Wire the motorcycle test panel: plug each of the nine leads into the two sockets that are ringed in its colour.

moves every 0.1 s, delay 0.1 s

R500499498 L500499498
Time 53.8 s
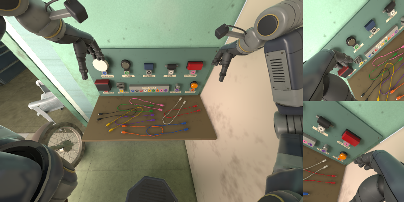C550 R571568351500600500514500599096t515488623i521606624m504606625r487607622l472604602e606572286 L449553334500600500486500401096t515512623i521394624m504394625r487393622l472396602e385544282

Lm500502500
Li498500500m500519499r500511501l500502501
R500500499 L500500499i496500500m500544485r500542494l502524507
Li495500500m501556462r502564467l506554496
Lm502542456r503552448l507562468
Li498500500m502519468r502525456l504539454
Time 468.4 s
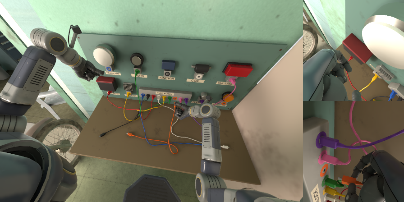C550 R535639358423514563518598501002t518534607i520557609m506545562r489544555l478543550e556632252 L436586365566574514568450447025t516481606i517425608m506456574r490460566l479460559e387575285

hold
hold
R502499504498501501500
R502499510495502501500
R503499515493503501500
R503500517493504502500
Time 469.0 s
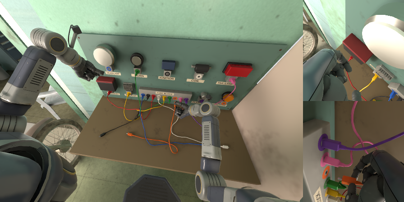C550 R536639360424515563518598498002t518534607i520557609m506545563r490544556l477542551e556631256 L436586365566574514568450447025t516481606i517425608m506456574r490460566l479460559e387575285

R503499514495503501500
R503499509
R502499506498500500500
R502499504498500501500
Rt504517490i503482487l501500500
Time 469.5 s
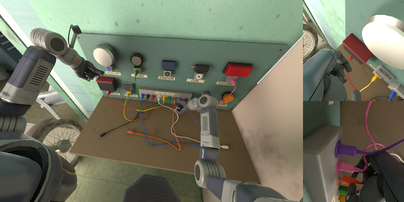C550 R537639367426520565516598488002t517534606i520557609m506545563r490544556l477542551e557628264 L436586365566574514568450447025t516481606i517425608m506456574r490460566l479460559e387575285

R502498502500501500500t503521487i504478484
Rt504524484i505476481
R501499501500500500500t504526482i506474479
Rt506530477i508471474
R502498502498500501500
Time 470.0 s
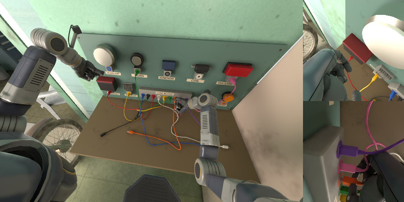C550 R537639368427520565516598487002t516534606i518558609m506545563r490544556l478542550e557627265 L436586365566574514568450447025t516481606i517425608m506456574r490460566l479460559e387575285

R503498505496501501500
R503498508496501501500 L501499499
R504498511497501500500
R504499512
R504499511500500500500
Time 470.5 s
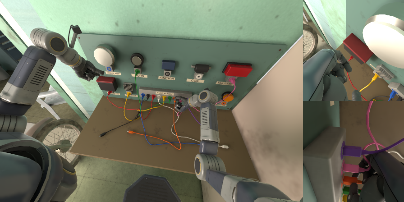C550 R538639370427524564514597481001t515536606i518559610m506545563r490544556l478542550e558625270 L436586366566574514568450447025t516481606i517425608m506456574r490460566l479460559e387575286

R504500510
Rt508527480i508468473
R504500506
R503500504
hold
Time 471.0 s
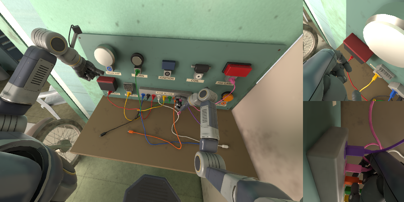C550 R538639371427524564514597480000t513537605i518560610m506545563r490544556l478542550e558625272 L436586366566574514568450447025t516481606i517425608m506456574r490460566l479460559e387575287

R503500504
hold
hold
R501500500500500500500
hold
hold
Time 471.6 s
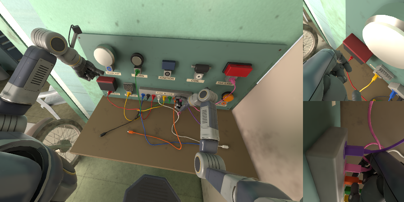C550 R538639370427524564514597480000t514537605i518560610m506545563r490544556l478542550e557625271 L436586366566574514568450447025t516481606i517425608m506456574r490460566l479460559e387575286

hold
R501499499500500500500
hold
hold
hold
